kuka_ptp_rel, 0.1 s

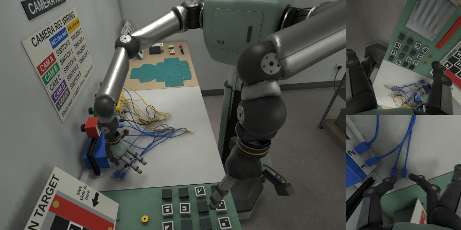R joints 80 21 -111 55 -64 7 15, 638 -227 69, 0 1 -100, -37 93 1, 23, tips 0 -21 145, 23 102 129, 0 20 147, -23 102 129. L joints 120 30 -131 80 -70 29 -69, 623 278 336, 1 0 -100, 90 -43 1, 126, tips 0 76 145, 23 -101 131, 0 -74 146, -23 -103 129. Torso joints 810. Base. Camera 923 345 791, -59 -52 -62, -63 78 -5

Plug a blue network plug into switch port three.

R: PTP_REL {A1 0.11, A2 -0.87, A3 -0.68, A4 -1.05, A5 0.02, A6 0.78, A7 -2.00}
R: GRIP(23.6)
L: GRIP(126.0)
